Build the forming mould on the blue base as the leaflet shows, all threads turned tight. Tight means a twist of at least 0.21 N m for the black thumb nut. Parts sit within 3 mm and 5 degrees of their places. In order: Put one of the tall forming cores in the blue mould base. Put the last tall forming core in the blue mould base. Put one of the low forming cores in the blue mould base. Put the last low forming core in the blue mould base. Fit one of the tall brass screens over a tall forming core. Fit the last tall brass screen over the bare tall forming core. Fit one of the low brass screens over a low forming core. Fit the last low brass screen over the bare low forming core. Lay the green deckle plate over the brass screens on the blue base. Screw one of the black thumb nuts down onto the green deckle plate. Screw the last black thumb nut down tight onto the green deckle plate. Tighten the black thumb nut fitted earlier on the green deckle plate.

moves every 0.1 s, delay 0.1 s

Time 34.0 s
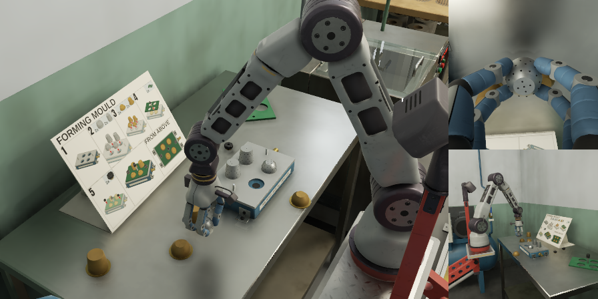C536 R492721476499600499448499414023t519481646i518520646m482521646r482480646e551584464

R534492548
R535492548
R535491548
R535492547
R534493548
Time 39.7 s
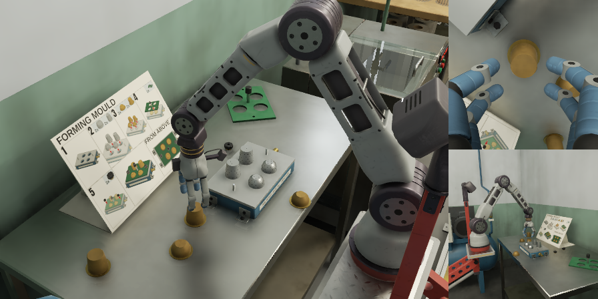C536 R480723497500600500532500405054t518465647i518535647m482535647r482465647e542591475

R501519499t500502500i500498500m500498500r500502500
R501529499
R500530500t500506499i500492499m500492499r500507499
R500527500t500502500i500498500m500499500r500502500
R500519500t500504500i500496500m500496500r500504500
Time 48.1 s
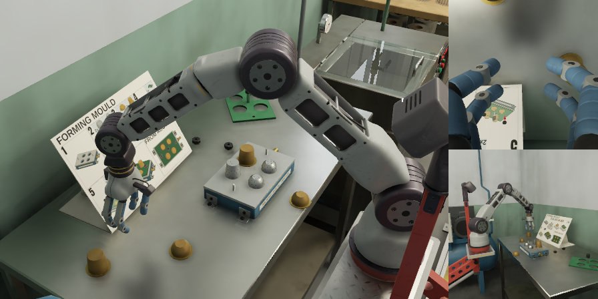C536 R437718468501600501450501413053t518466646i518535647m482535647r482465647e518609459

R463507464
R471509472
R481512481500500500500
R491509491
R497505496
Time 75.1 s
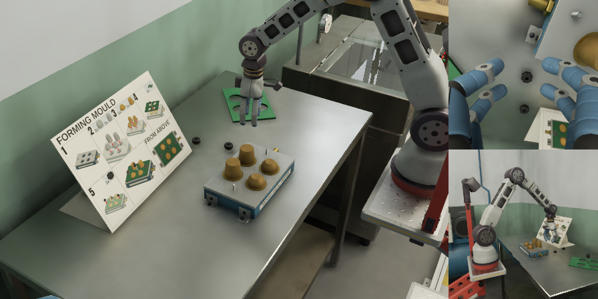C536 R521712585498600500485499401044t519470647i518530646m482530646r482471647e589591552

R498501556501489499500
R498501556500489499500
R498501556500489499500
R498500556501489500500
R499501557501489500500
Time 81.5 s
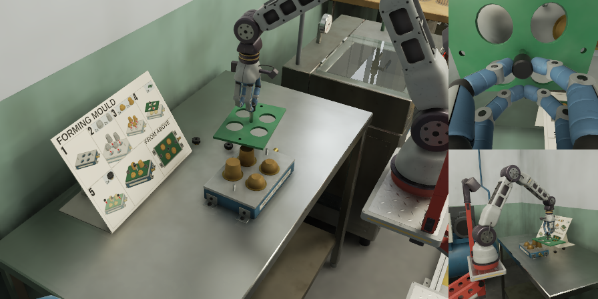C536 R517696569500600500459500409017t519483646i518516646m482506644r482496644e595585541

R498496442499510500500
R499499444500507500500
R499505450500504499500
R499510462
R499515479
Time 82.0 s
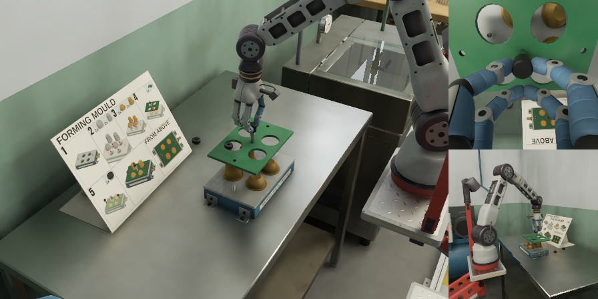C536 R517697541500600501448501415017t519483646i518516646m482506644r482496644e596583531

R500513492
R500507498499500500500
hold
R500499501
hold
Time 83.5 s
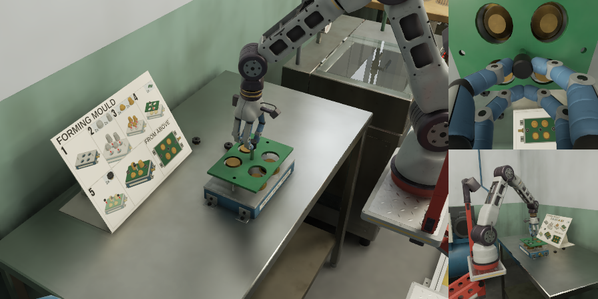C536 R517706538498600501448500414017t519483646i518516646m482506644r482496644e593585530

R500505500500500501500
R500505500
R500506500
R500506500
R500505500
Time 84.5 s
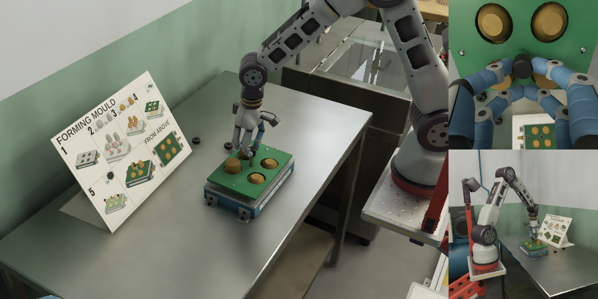C536 R517712537497600501448499414017t519483646i518516646m482506644r482496644e590587531

R500505500
R500505500
hold
hold
R500499500
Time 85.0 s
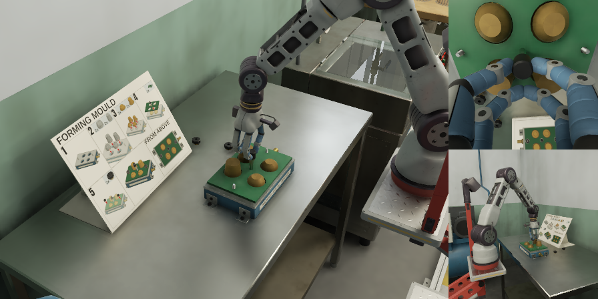C536 R517714537497600501448499414017t519483646i518516646m482506644r482496644e589587531

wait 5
R501500500t500511496i500483494m500487494r500513494
Rt500500499i500499500m500499500r500501500
Rt500499500i500501500m500501500r500499500
R500501500
Rt500499500i500500499m500500499r500500499
Ri500500499m500500499r500499500
Rt500496500i500504500m500503500r500496500
Rt500496500i500504500r500497500
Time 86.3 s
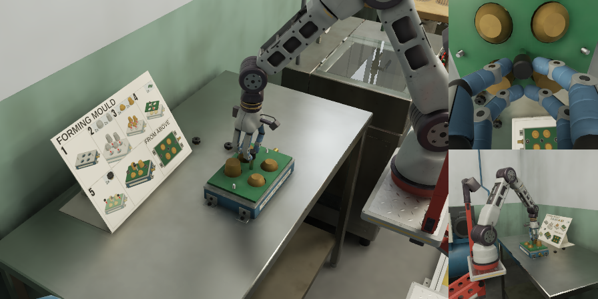C536 R517714537497600501448499414022t519480646i518519646m482508644r482493644e589587531

Rt500497500m500504500r500497500
Ri500501500m500508501r500492501
R500495500t500498501i500502500m500512502r500487502
R500486500m500511502r500488502
R498479508500497500500t500499500r500491501
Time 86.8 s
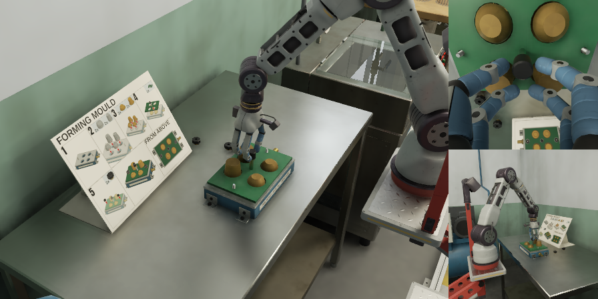C536 R517713537497600501448500414030t519476646i518522646m482518645r482483646e590586531

R493478522500493499500m500504501
R489486537500487499500t500501500
R486500547500482499500
R484511553500479499500
R483516555500479499500
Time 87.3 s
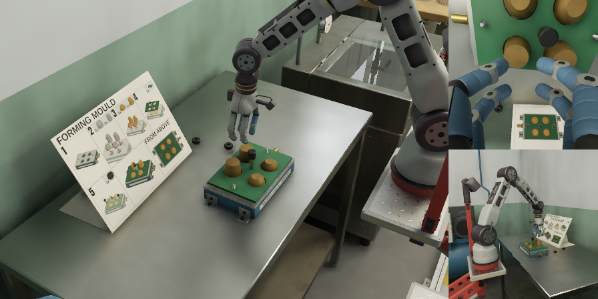C536 R513707553498600500467500406031t519476646i518524646m482523647r482476646e587589539

R484518553500479499500
R485524551501479499500
R488531542501480499500
R492538529501484500500
R495537515501490500500
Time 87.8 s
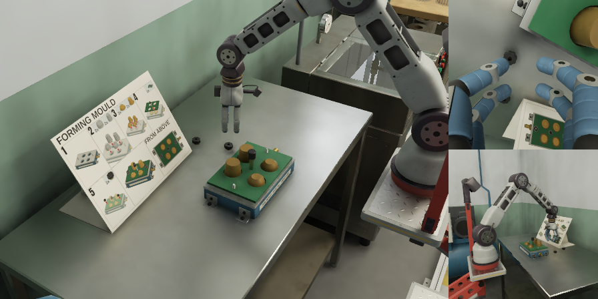C536 R505719577500600499502499400031t519476647i518524646m482523647r482476646e575601552

R498530505
R499518501
R500508499
hold
hold
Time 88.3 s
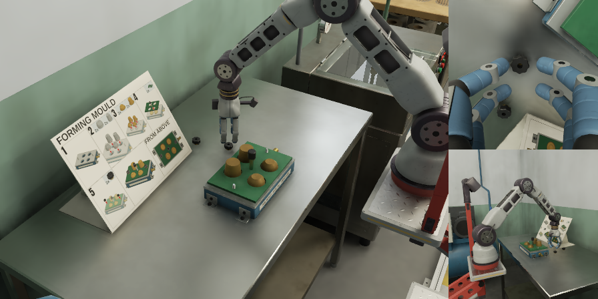C536 R504730579500600500507500400031t519476647i518524646m482523647r482476646e571605554

hold
R501506503500503500500
R501513505500507500500t500502500i500499500m500498500r500501500
R501519505500508500500i500498500r500502500
R500520502500507500500t500505498i500492498m500492498r500507498
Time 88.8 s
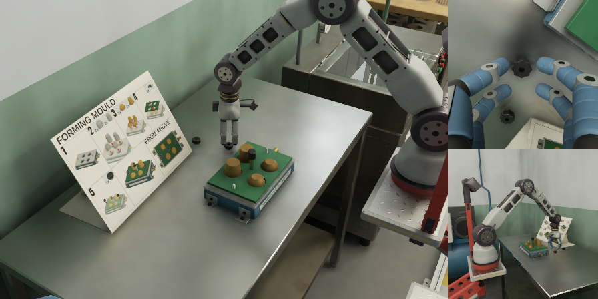C536 R504734580500600500500500400029t519478647i518523646m482522647r482477646e569607555

R500518501500505500500t500502500i500498500m500498500r500502500
R500514500t500503500i500497500m500497500r500503500
R500507500t500501500i500499500m500498500
Rt500506498i500491498m500491497r500508498
Rt500501501i500499501m500500501r500501501
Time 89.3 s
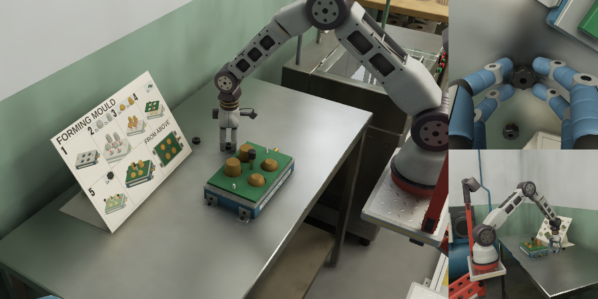C536 R504740581500600500496500400019t519482646i518517646m482517646r482482646e567610556

Rt500501500i500499500m500499500r500501500
Rt500504500i500495499m500495499r500505499
Rt500501501i500499501m500499501r500501501
Rt500503501i500497501m500497501r500503501
Rt500503501i500498502m500498502r500502502
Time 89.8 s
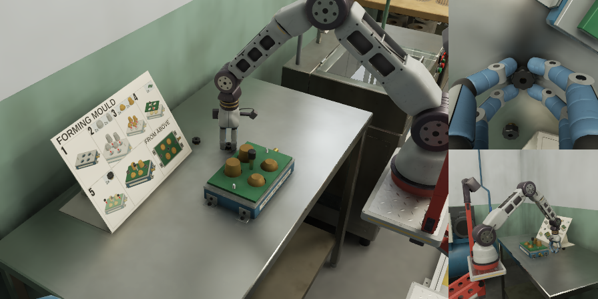C536 R504740581500600500496500400013t519485647i518514646m482514646r482485646e567610556

Rt500505500i500496500m500496500r500504500
Rt500505500i500495500m500495500r500505500
Rt500505500i500494500m500494500r500506500
Rt500505500
Rt500506500i500494500m500494500r500506500
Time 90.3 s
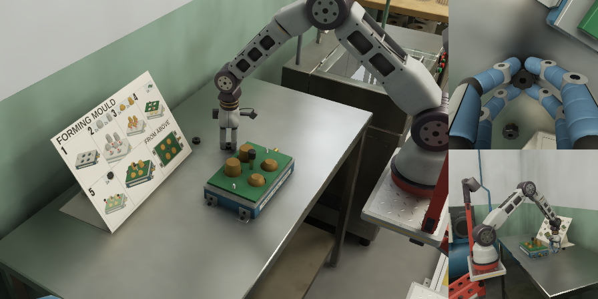C536 R504740581500600500496500400003t519491647i518509647m482509647r482490647e567610556

Rt500504498i500494497m500494497r500506497
Rt500509496i500487494m500486494r500513494
Rt499513493i500481490m500480490r500519490
Rt499514494i500480491m500480491r500519491
Ri500482491m500482491
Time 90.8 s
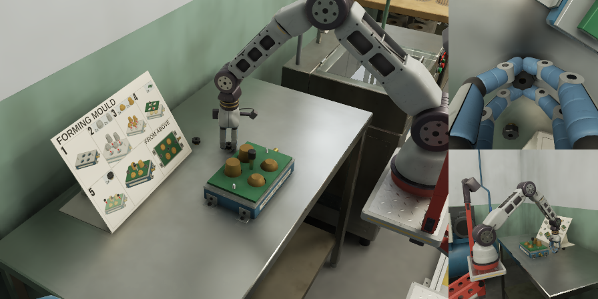C536 R504740581500600500496500400000t519495646i518505646m482504646r482493646e567610556

hold
hold
R500491500
R500481500500499500500
R500467499500497500500
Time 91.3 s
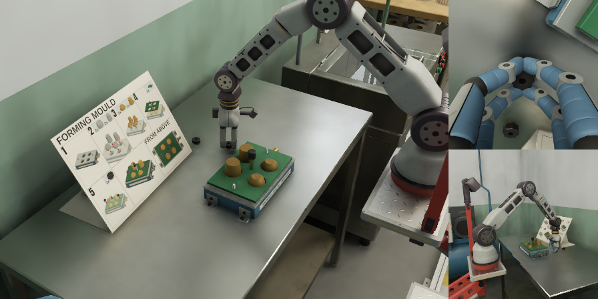C536 R504737581500600500496500400000t519496646i518505646m482504646r482494646e568609555

R500459496500493500500
R501453486500483500500
R501454475500474500500
R501462462500468500500
R501473453500467500500
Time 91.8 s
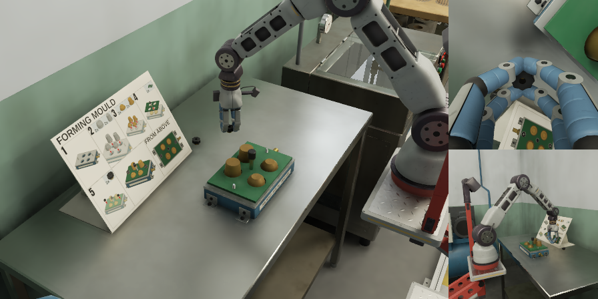C536 R504717574500600500523500403000t519496646i518505646m482504646r482494646e576599550

R501485446500467499500
R501491443500467499500
R501496442500467499500
R501497443499467500500
R501497443499467500500
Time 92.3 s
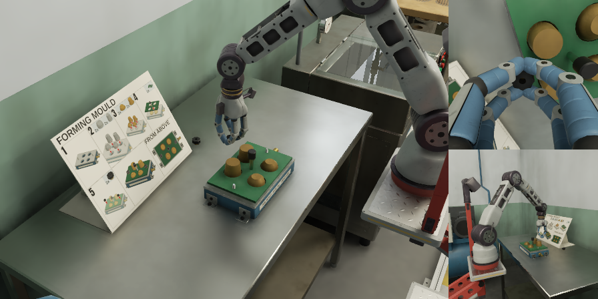C536 R506711544500600500576500435000t519496646i518505646m482504646r482494646e582592534

R501497443500467500500
R501499442500468500500
R501501444500470500500
R501505449499478500500
R501510457499489500500
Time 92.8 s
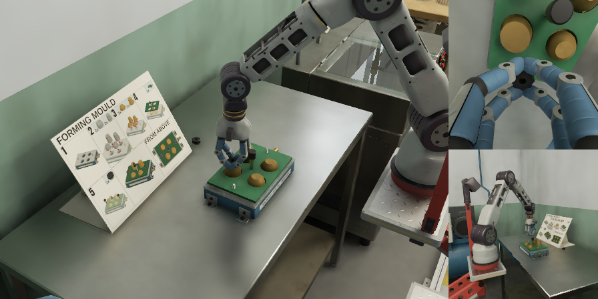C536 R507711516500600501598500482000t519496646i518505646m482504646r482494646e583591521

R500515473499497500500
R500516487
R500511497500500500500
R500504499
R500500500
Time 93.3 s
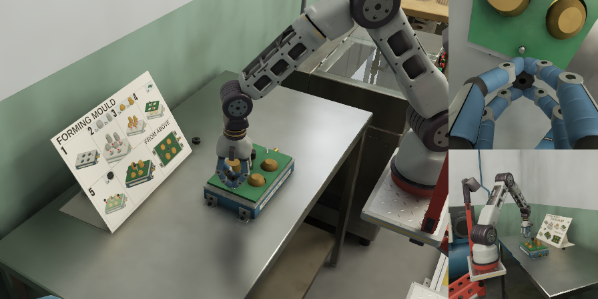C536 R507716508500600500599500485000t519496646i518505646m482504646r482494646e580593518

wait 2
R500501501
R501502503
R501503505
R501503506
R500503505
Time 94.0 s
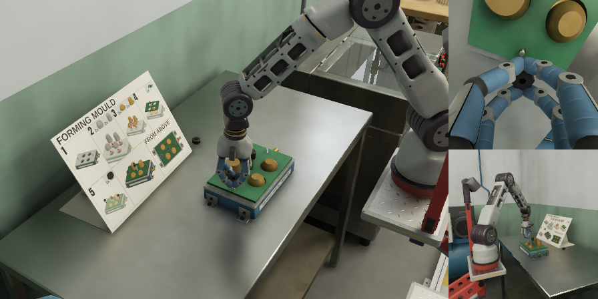C536 R508717510500600500599500485000t519496646i518505646m482504646r482494646e580593519

R501503505
R501504505
R501504505
R500504505
R501503505
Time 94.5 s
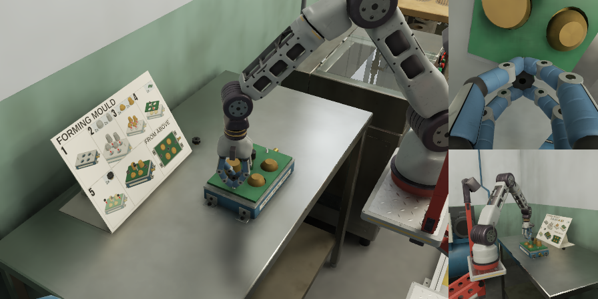C536 R508719512500600500599500485000t519496646i518505646m482504646r482494646e579594520

R501504505
R501504504
R500505503
R500505502
R500506501
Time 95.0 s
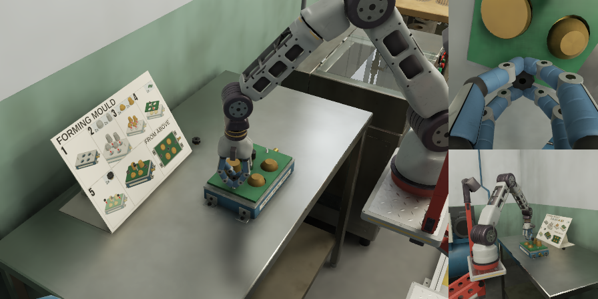C536 R508721514500600500599500485000t519496646i518505646m482504646r482494646e578595520

R500506501
R500506500
R500506500
R500505500
hold
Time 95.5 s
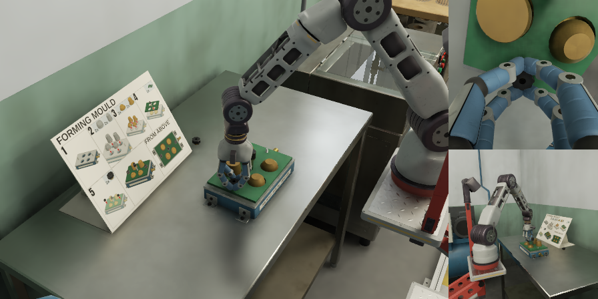C536 R508724514500600500599500485000t520497646i518505646m482504646r482494646e577596520

hold
R500502500500525500500t499515491i500476486m500476486r500525486
R500502500499550500500t499518490i500472483m500473483r500529483
R500502500499564500500t499518489m500472482
R500501500500565500500
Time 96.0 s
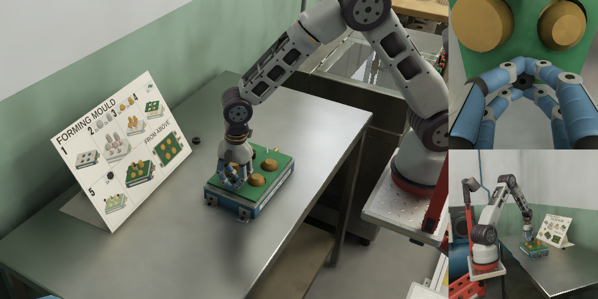C536 R508724514500600500577500437000t520498645i518504646m482503646r482496646e576596520

R500501500500565500500i500472483
R500501500499565500500
R500501500499565500500m500474483
R500501500499565500500
R500501500500565500500
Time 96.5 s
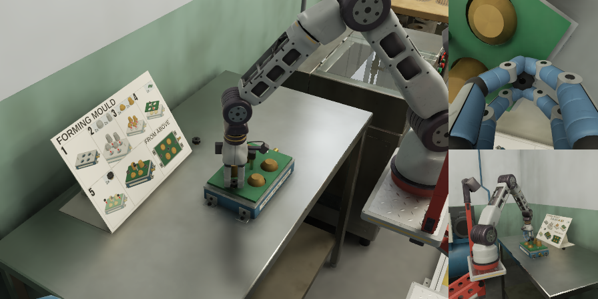C536 R508724514500600500477500403000t521498645i518504646m482502645r482496646e576596520

R500501500500565500500
R500501500499565500500
R500501500499565500500
R500501500499565500500
R500501500500564500500
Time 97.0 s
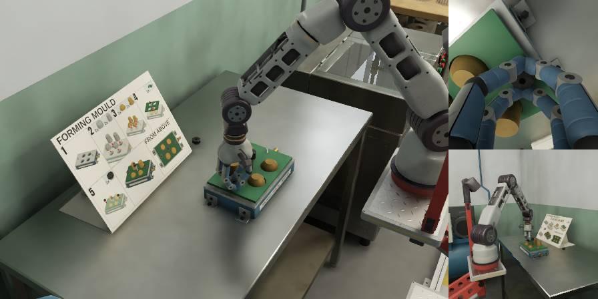C536 R508724514500600500402500479000t521498645i518504646m482502645r482496646e576596521

R500501500500564500500
R500501500500565500500
R500501500500565500500
R500501500500565501500
R500501500500565501500
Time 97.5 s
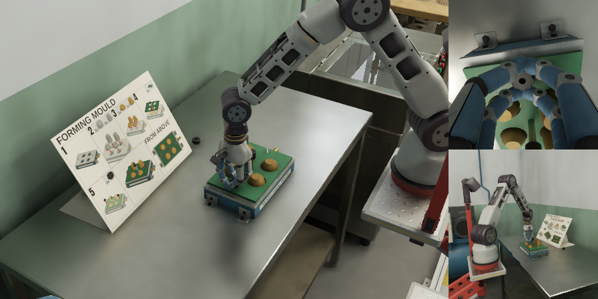C536 R508724515500600500438500578000t521498645i518504646m482502645r482496646e576596520

R500501500499565500500
R500501500499564500500
R500501500500565500500
R500501500500565500500
R500501500499565500500
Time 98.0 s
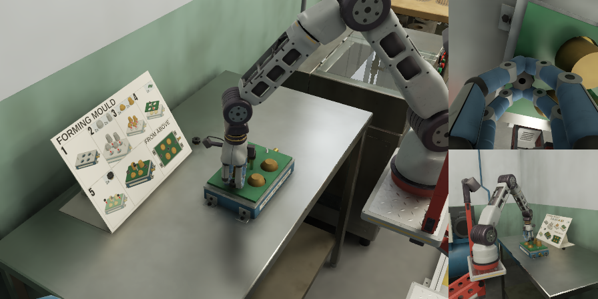C536 R508725514500600500543500590000t521498645i518504646m482502645r482496646e576596520

R500501500499565500500
R499501500500561500500t498516490i500472483m500475484r500526484
R499501500500541500500t498509494i500481489m500484490r500518490
R499501500500518500500t498495499i500499497m500501498r500500497
R499500501t499486502i500512500m500514501r500488501
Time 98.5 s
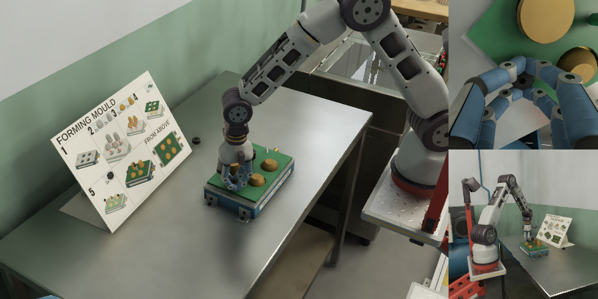C536 R508725514500600500595500531000t521498645i518504646m482502645r482496646e576596520

R498498500500495500500t499484502i500515501m500516501r500486501
R499496500500473500500t498485502i500516502m500517502r500485502
R500495500500451500500t498494501m500513501
R500496500501438500500t499499500i500502500m500504500r500498500
R500497500501435500500t500502500i500498500m500499500
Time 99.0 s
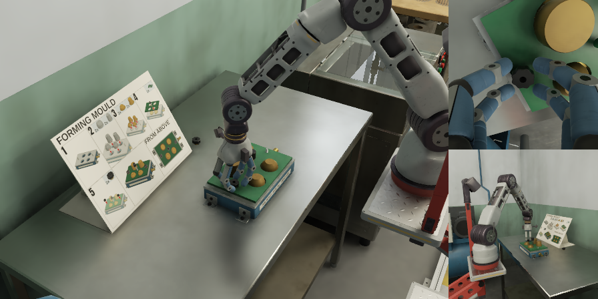C536 R508723514500600500573500568024t518480647i518520647m482521646r482480647e577596521

R500499500500435500500m500496500r500503500
R500499501500435500500r500502500
R500500500500435500500
R500500500501435500500
R500500500501435500500
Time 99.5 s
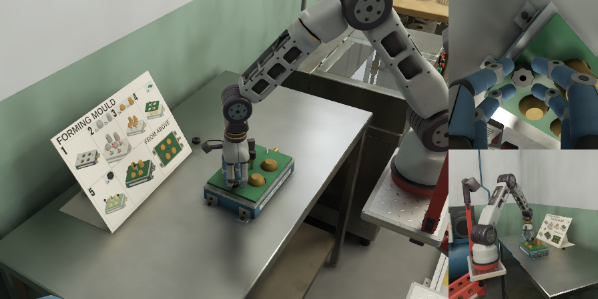C536 R508723514500600500460500592019t519482647i518518647m482518646r482482646e577595520

R500500500500435500500
R500500500500435500500
R500500500500436500500
R500500500501436500500
R500500500501435500500
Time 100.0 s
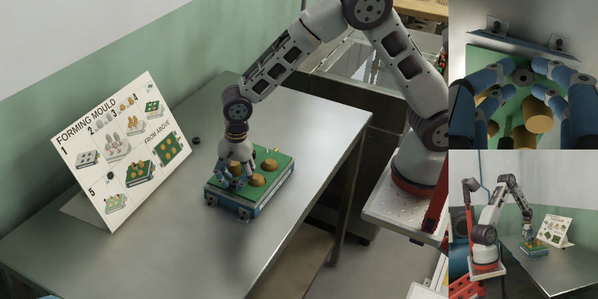C536 R508723514500600500401500515019t519482647i518518647m482517646r482482646e577595521

R500500500501435500500
R500500500500435500500
R500500500500435499500
R500500500501435500500
R500500500501435500500
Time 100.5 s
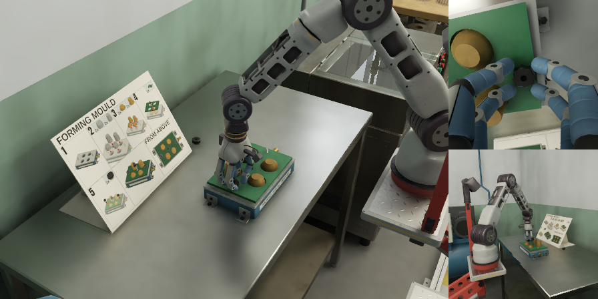C536 R508723514500600500453500412019t519482647i518518647m482517646r482482646e577595521

R500500500501435500500
R499501500501436500500
R500502500500436500500
R500504500500435500500
R500504500501435500500
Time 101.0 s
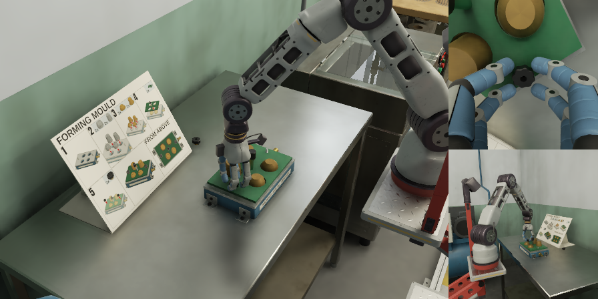C536 R508724514500600500559500419019t519482647i518518647m482517646r482482646e577596521

R500503500501435500500
R500503500501439500500t500502500i500498500m500499500r500501500
R500502500500461500500t500505500i500495500m500496500r500505500
hold
Rt500505500i500495500m500496500r500505500
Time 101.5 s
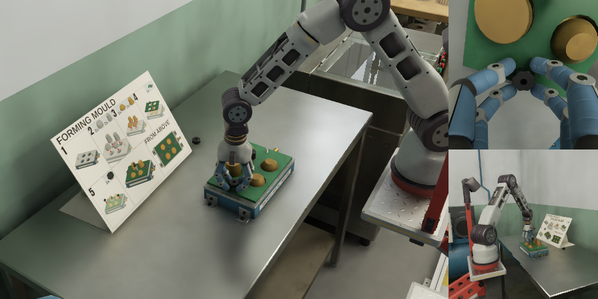C536 R508725514500600500599500486012t519486647i518514647m482515646r482486647e576596520

Rt500505500i500495500m500496500r500505500
Rt500505500i500495500m500496500r500505500
Rt500505500i500495500m500496500r500505500
Rt500499500i500500499m500495500r500500499
R500501500500514500500t500505498i500492497m500494498r500507497
R500501500500537500500t500512494i500481491m500483492r500518491
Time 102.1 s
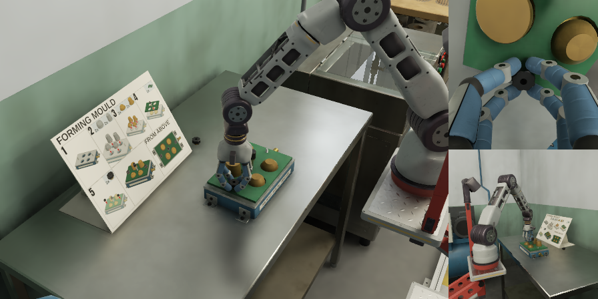C536 R508725514500600500599500484005t519490647i518511647m482511647r482489647e576596520

R500501500500556500500t500516492i500478489m500480489r500521489
R500500500500563500500r500519490
R500499500499565500500i500482490m500483491r500517491
R500499500499565500500t499513494i500480489m500481490r500520490
R499499500499565500500t499513493i500479488m500479488r500522488
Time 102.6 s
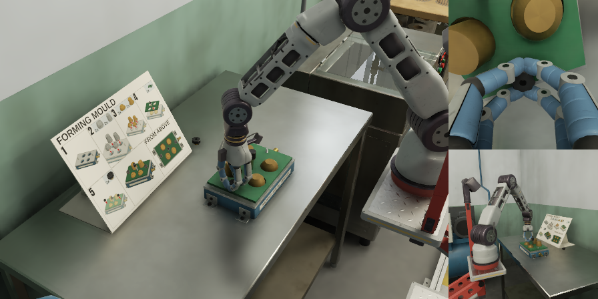C536 R508725514500600500542500409000t519497644i518504645m482506645r482494645e576596520

R500499500500565500500t499514492i500476486m500476486r500525486
R500499500500565500500
R500498500500564500500
R500498501499564500500
R500499500499565500500
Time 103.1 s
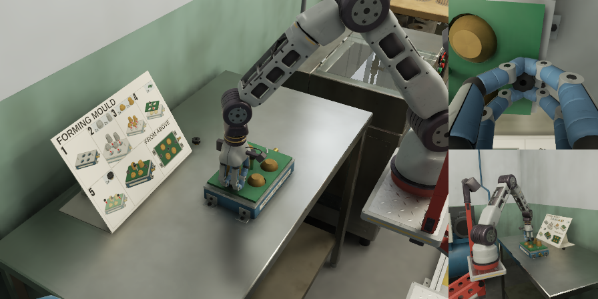C536 R508725514500600500446500416000t520498644i518504645m482504644r482496644e576596520

R500499500499565500500
R500498500500565500500
R500498500500565500500
R500499500500565500500
R500499500499565501500t498514492i500476485
